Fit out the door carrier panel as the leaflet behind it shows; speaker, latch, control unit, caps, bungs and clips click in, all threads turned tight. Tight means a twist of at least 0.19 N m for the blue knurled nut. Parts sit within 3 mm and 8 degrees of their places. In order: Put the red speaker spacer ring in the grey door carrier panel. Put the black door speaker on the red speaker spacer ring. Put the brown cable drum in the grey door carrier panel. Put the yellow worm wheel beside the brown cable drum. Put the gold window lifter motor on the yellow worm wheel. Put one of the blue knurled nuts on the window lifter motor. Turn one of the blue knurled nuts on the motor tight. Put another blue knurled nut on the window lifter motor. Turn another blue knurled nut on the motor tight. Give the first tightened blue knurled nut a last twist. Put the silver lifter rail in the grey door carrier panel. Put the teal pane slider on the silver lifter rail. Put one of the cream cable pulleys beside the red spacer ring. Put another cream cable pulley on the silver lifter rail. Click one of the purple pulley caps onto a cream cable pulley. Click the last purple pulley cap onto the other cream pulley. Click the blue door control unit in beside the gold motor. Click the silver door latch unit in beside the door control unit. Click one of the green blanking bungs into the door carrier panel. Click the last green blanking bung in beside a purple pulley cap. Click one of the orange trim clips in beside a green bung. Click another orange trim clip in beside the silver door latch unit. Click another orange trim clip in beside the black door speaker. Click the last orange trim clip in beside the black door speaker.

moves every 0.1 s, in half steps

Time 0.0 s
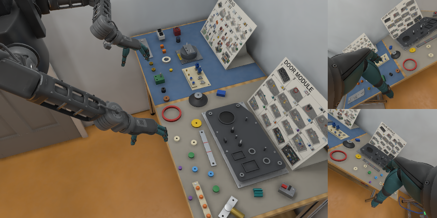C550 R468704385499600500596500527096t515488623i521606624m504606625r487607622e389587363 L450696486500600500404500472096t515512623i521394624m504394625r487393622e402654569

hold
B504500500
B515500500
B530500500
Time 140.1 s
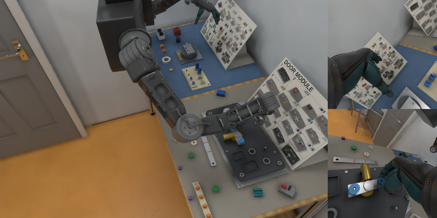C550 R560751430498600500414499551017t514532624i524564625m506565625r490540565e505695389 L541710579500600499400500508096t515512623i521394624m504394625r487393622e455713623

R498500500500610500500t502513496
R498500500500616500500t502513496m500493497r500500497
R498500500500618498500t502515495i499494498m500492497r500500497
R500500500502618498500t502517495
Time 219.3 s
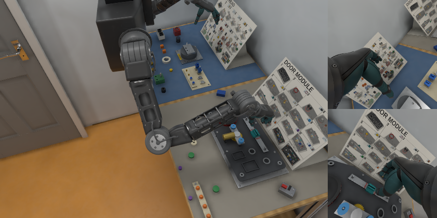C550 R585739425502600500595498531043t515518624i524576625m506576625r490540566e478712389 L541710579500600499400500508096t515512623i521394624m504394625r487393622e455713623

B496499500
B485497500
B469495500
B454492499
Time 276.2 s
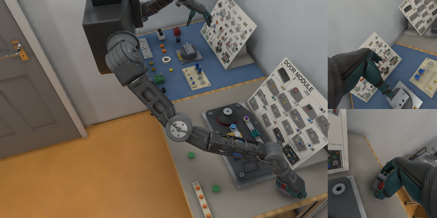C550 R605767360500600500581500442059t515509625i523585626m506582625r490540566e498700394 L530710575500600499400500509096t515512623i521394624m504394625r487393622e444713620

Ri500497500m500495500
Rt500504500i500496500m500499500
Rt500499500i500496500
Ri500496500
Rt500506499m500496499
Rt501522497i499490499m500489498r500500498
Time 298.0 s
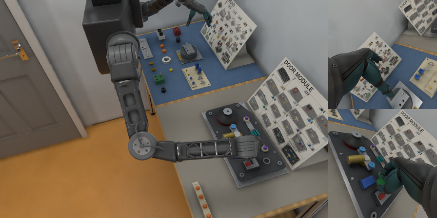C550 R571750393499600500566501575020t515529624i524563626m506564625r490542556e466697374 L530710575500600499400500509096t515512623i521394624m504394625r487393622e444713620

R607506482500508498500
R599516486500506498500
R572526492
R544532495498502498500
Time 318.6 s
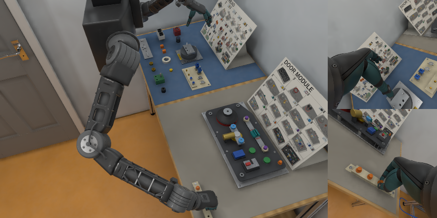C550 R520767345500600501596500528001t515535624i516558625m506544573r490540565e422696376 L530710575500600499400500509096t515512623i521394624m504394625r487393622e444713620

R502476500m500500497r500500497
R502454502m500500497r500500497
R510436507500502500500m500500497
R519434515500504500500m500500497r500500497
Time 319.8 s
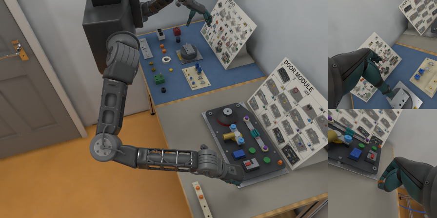C550 R549754366501600500600499503000t515536624i516558625m506544564r490542556e436696372 L530710575500600499400500509096t515512623i521394624m504394625r487393622e444713620

R571504552500518498500
R552502539500514498500
R525502521
R508500508
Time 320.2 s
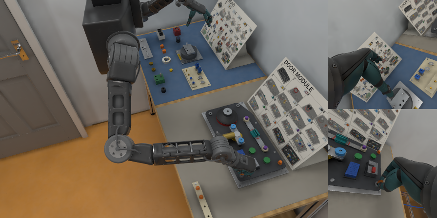C550 R560754375501600500600499493000t515536624i516558625m506545563r490543555e446698372 L530710575500600499400500509096t515512623i521394624m504394625r487393622e444713620

hold
hold
R500504500498500498500
R500508502496500498500
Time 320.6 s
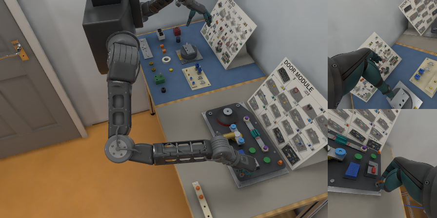C550 R561754375502600499600498493000t515536624i516558625m506545563r490543555e445698372 L530710575500600499400500509096t515512623i521394624m504394625r487393622e444713620

R500510502
R500510502
R500514498
R500518500
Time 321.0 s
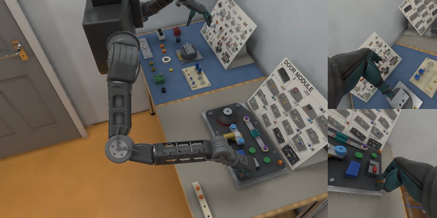C550 R561756375502600498600498493000t515536624i516558625m506545563r490543555e445699373 L530710575500600499400500509096t515512623i521394624m504394625r487393622e444713620

R500512500
R500504500
hold
hold
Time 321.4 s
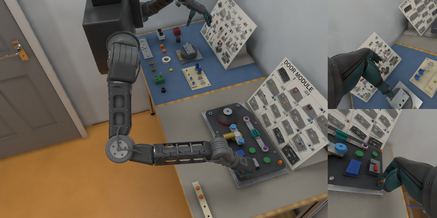C550 R561758375502600498600498493000t515536624i516558625m506545563r490543555e446700373 L530710575500600499400500509096t515512623i521394624m504394625r487393622e444713620

R498508500
R496518500
R494524500
R490530501
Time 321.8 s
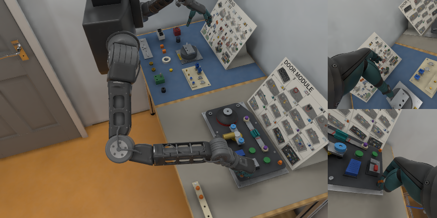C550 R561759375503600498600497494001t515536624i516557625m506545563r490543555e445700374 L530710575500600499400500509096t515512623i521394624m504394625r487393622e444713620

R490530503
hold
hold
R492518502t500509498i501492498r500500501
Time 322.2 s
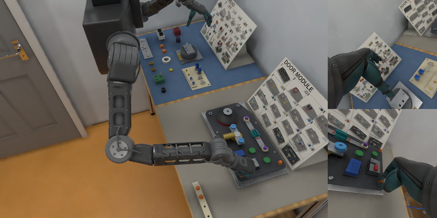C550 R561759375504600498600496494001t515536624i516557625m506545563r490543555e445701374 L530710575500600499400500509096t515512623i521394624m504394625r487393622e444713620

R494508500t501507498i501494498m500500501
R498500500i501494498m500499502r500499502
R500494500
R500494500t501508498i501491497
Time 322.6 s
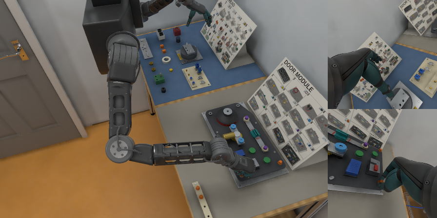C550 R560758375502600498600498493000t515536624i516559625m506544565r490542557e445700373 L530710575500600499400500509096t515512623i521394624m504394625r487393622e444713620

R500494500t501509497i502489496
Rt501510497i502488496m500501499r500501500
Rt501511497i502487496r500501499
Rt501508498i501490497
R502494500t500502499i500497499m500499500
Rt500499500i500501500m500499501r500499501
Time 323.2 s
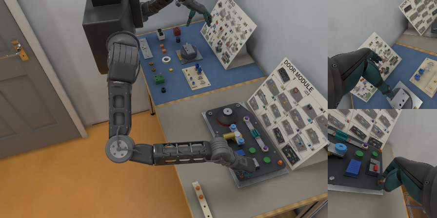C550 R560758375502600498600498493001t515535624i516559626m507544564r490543556e445700373 L530710575500600499400500509096t515512623i521394624m504394625r487393622e444713620

R500494500t500497500i500503500
Rt500495500i500505500
Rt500494500i499506500m500500504r500499504
Ri499504500m500500505r500499505
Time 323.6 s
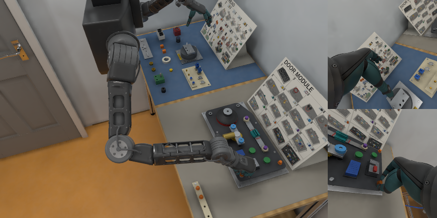C550 R561757375502600498600497493009t515530624i516564626m507544567r490541559e445700373 L530710575500600499400500509096t515512623i521394624m504394625r487393622e444713620

Rm500500503r500499506
Rm500500502r500499505
Rm500500502
R500502500r500500502
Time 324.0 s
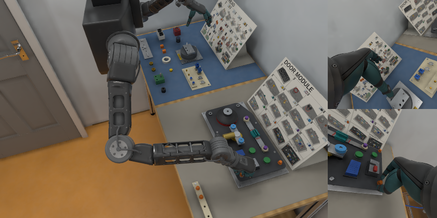C550 R560757375502600498600498493011t515528624i515565626m507544570r490540565e445700373 L530710575500600499400500509096t515512623i521394624m504394625r487393622e444713620

Rm500500502
Rm500500502
Rm500500502
Rm500500502
R494492498500498500500t500499500i500501500m500500502
R486478495
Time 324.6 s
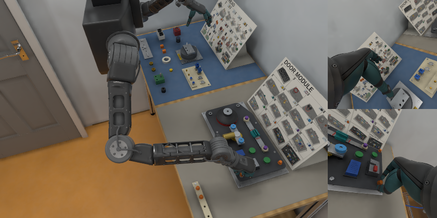C550 R560757375502600498600498494011t515528624i515566626m507543573r490540566e445699373 L530710575500600499400500509096t515512623i521394624m504394625r487393622e444713620

R467474484500492502500
R444484473500486502500
R422502463500482502500
R409516459502480502500
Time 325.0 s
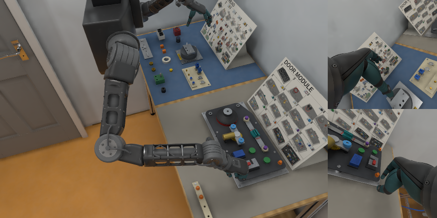C550 R550754370502600498600498502013t515527624i516567626m507543574r490540566e436695372 L530710575500600499400500509096t515512623i521394624m504394625r487393622e444713620

R405524457502478502500
R405526455502478502500
R407526455502478502500
R409526457502480504500
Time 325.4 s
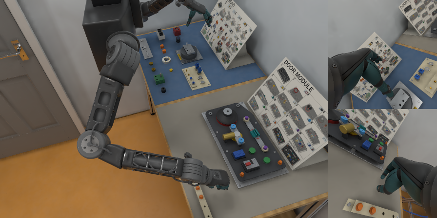C550 R531759361501600500598499517013t515527624i516567626m507543574r490540566e421694375 L530710575500600499400500509096t515512623i521394624m504394625r487393622e444713620

R420522463500482502500e460516530
R438518472500486502500e472522530
R461512484500490502500
R484506493
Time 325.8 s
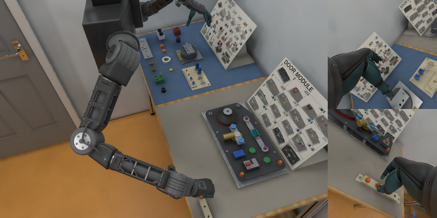C550 R518762355500600501596500527013t515527624i516566626m507543574r490540566e415696380 L530710575500600499400500509096t515512623i521394624m504394625r487393622e444713620

R496500496500498500500
hold
hold
hold
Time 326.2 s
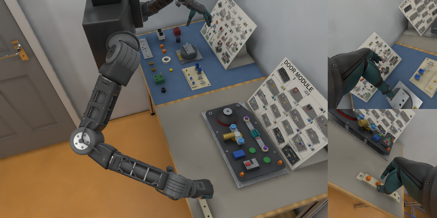C550 R517762355500600501596500528013t515527624i516566626m507543574r490540566e415696380 L530710575500600499400500509096t515512623i521394624m504394625r487393622e444713620

hold
hold
R502500500
hold
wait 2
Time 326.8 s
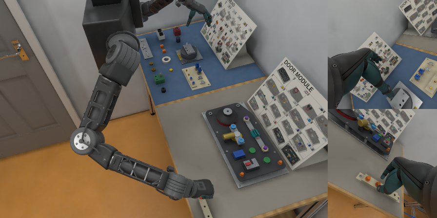C550 R517762355500600501596500528013t515527624i516566626m507543574r490540566e415696380 L530710575500600499400500509096t515512623i521394624m504394625r487393622e444713620

R500508500
R500516500t500505500i500495500
R500520500
R500518500i500494500
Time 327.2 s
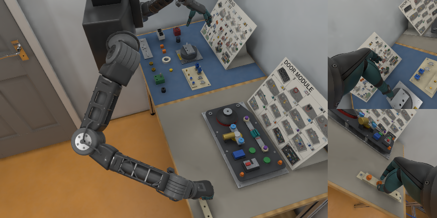C550 R517765355500600501596500528007t515531624i516562626m507543574r490540566e416697380 L530710575500600499400500509096t515512623i521394624m504394625r487393622e444713620

R500512500t500504500i500494500
Rt500504500i501494500
Rt500504500i501494500
Rt500501500i500497499
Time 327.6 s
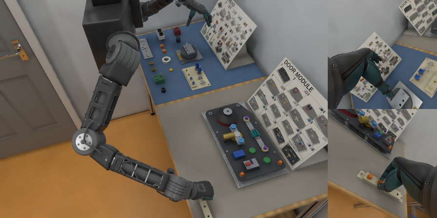C550 R517766355500600501596500528002t515534625i516558626m507543574r490540566e416698381 L530710575500600499400500509096t515512623i521394624m504394625r487393622e444713620

Rt501505498i501493497m500500499r500500499
Rt501511496i502489495m500500497r500500497
R500498500t501514495i502488495
R500478500t501513496m500500497r500500497
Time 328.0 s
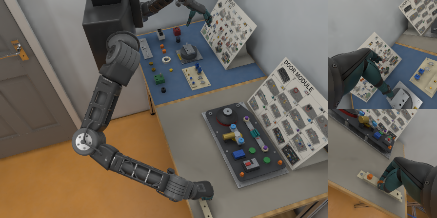C550 R517766355500600501596500528001t515535624i516557625m507544571r490540563e416698381 L530710575500600499400500509096t515512623i521394624m504394625r487393622e444713620

R500458502m500500497r500500497
R503442512m500500497
R504440526500498502500m500500497r500500497e491506511
R509456548500494500500e493516516
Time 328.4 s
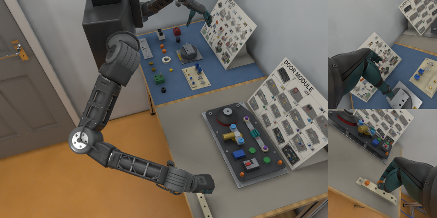C550 R518755358500600500596500529001t515534624i516556625m507544568r490540560e414696381 L530710575500600499400500509096t515512623i521394624m504394625r487393622e444713620

R512480567500494500500m500500497r500501497
R517494589502492500500
R520496601502490500500
R522496609502488498500t502512496m500500497r500501498
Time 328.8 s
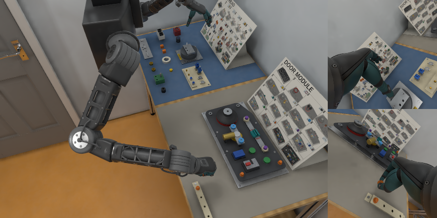C550 R521753377500600501594500535001t515534624i516556625m507544565r490541557e412698383 L530710575500600499400500509096t515512623i521394624m504394625r487393622e444713620

R521498611500488498500
R521498611500490500500
R520498609502490500500m500501499r499501499
R522496609502490500500
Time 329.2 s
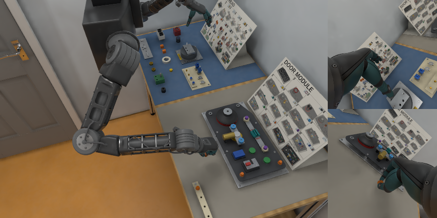C550 R526752399500600501591499542001t515535624i516557625m507544563r490543556e414700384 L530710575500600499400500509096t515512623i521394624m504394625r487393622e444713620

R521496611502488498500
R521496611500488498500
R520498609500488498500
R520498609500490500500
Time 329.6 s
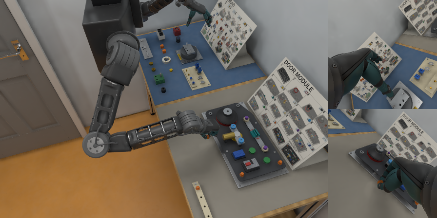C550 R530752421501600501587499549001t515535624i516557625m507545563r489543555e421704383 L530710575500600499400500509096t515512623i521394624m504394625r487393622e444713620

R520498609502490500500
R523498611502490498500
R520498609502488498500
R520502607502488500500
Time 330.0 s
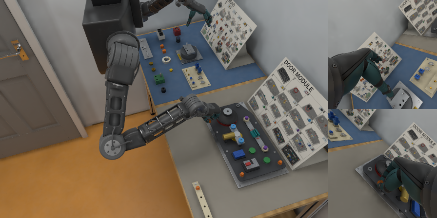C550 R534751444502600501583498555001t515535624i516557625m507545563r489543555e433711385 L530710575500600499400500509096t515512623i521394624m504394625r487393622e444713620

R518506599500490500500
R515510577500494500500
R509512554502496498500
R506510526
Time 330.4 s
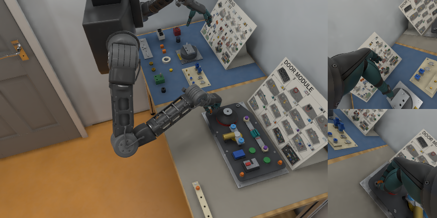C550 R537753458502600502581497559001t515535624i516557625m507545563r489543555e443719391 L530710575500600499400500509096t515512623i521394624m504394625r487393622e444713620

R502504508500498500500
R500500500
hold
hold
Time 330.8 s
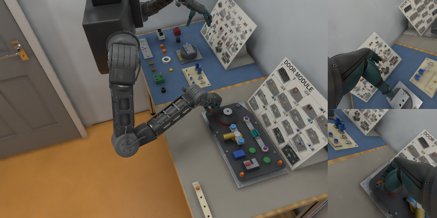C550 R537754458502600501580498559001t515535624i516557625m507545563r489543555e443719392 L530710575500600499400500509096t515512623i521394624m504394625r487393622e444713620

hold
R500504500498500498500
R500508500496500498500
R498510502496500498500
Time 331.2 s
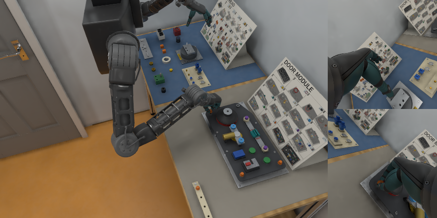C550 R537754458503600500580498559001t515535624i516557625m507545563r489543555e443719392 L530710575500600499400500509096t515512623i521394624m504394625r487393622e444713620

R500510500
R500514500
R500516500
R500512502
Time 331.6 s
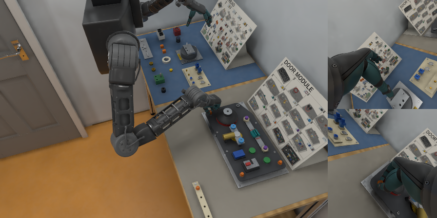C550 R537757458503600499580498559001t515535624i516557625m507545563r489543555e443720393 L530710575500600499400500509096t515512623i521394624m504394625r487393622e444713620

hold
R500500500
hold
R500502500
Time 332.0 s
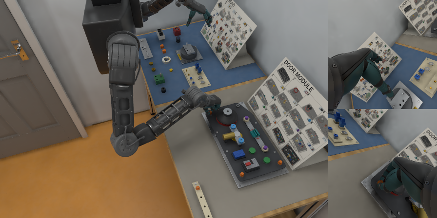C550 R537757458503600499580498559001t515535624i516557625m507545563r489543555e443720393 L530710575500600499400500509096t515512623i521394624m504394625r487393622e444713620

R498508498
R496516498
R494524496
R494530494
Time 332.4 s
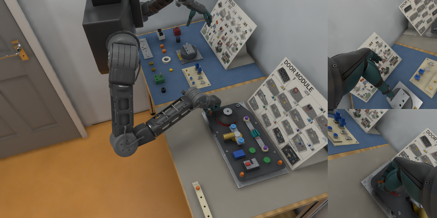C550 R537758458504600500580497559001t515535624i516557625m507545563r489543555e442719393 L530710575500600499400500509096t515512623i521394624m504394625r487393622e443713620

hold
R492528496
hold
hold
R494516496
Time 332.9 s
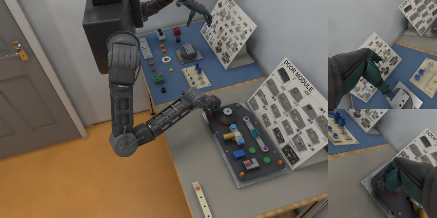C550 R537758458505600500580496559001t515535623i516557625m507545563r489543555e441719393 L530710575500600499400500509096t515512623i521394624m504394625r487393622e443713620

R496508498
R498500500e502506506
R500494500
R500494500
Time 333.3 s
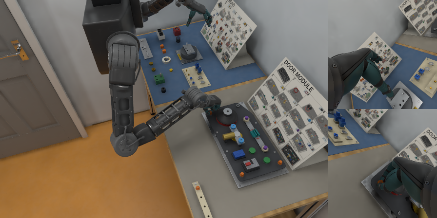C550 R537758458503600499580498559001t515535623i516557625m507545563r489543555e442720393 L530710575500600499400500509096t515512623i521394624m504394625r487393622e444713620

R500494500
hold
Rt501510497i502486496
Rt501508498i502490497
R500494500t500503499i500497499
R500494500t500499500i500501500
Rt500497500i499503500
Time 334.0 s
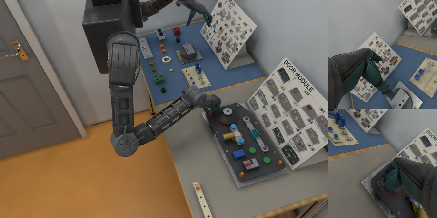C550 R537757458503600499580498559002t515534624i516558626m507545563r489543555e442720393 L530710575500600499400500509096t515512623i521394624m504394625r487393622e444713620

Rt500495500i499505500
Rt500494500i499507499m500499505r500498504
Rt500496500m500499504r501497506
Ri500503500m499499508r501497507
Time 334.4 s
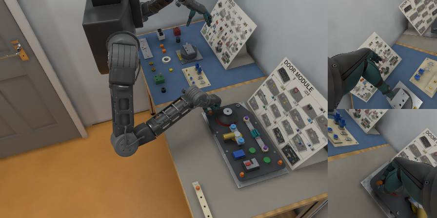C550 R537757458503600499580498559011t515528624i515565625m507544566r489541559e442720393 L530710575500600499400500509096t515512623i521394624m504394625r487393622e444713620

R500498500t500499500i500502500m499500504r501499506
R500478498m499501504r500500505
R498458492m500500502
R495452480500502500500m500500502
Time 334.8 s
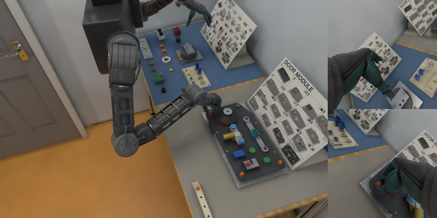C550 R537754458503600499580498559013t515528624i515567625m506544571r490540565e443719392 L530710575500600499400500509096t515512623i521394624m504394625r487393622e444713620

R492460462m500500502
R484478439500504502500m500500502
R479494417500504502500m500500502
R476506399500506502500e432454466
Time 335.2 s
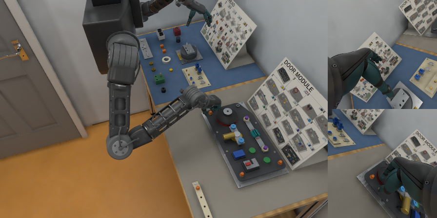C550 R534747447502600499582498557013t515528624i515567625m506543573r490540566e438713385 L530710575500600499400500509096t515512623i521394624m504394625r487393622e444713620

R476506391500506500500m500500501e428454474
R473508389500506500500e429454482
R473508389500506502500e435458490
R473508387500506502500
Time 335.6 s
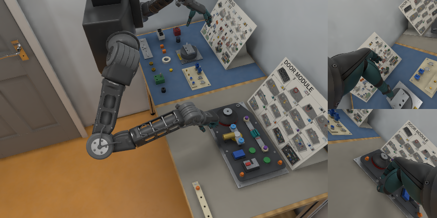C550 R528749424502600500584498554013t515528624i515567625m506543574r490540566e423704381 L530710575500600499400500509096t515512623i521394624m504394625r487393622e444713620

R473508389500506502500
R473508389500506502500
R473506389500506502500
R473506389500506500500
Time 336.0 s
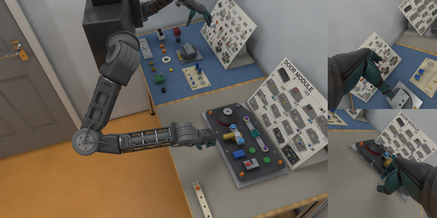C550 R523750402501600501586499550013t515528624i515567625m506543574r490540566e414698382 L530710575500600499400500509096t515512623i521394624m504394625r487393622e443713620

R473508389498506500500e479506517
R473514389498506502500e489522523
R476518391500506502500e499518514
R476528395500506502500
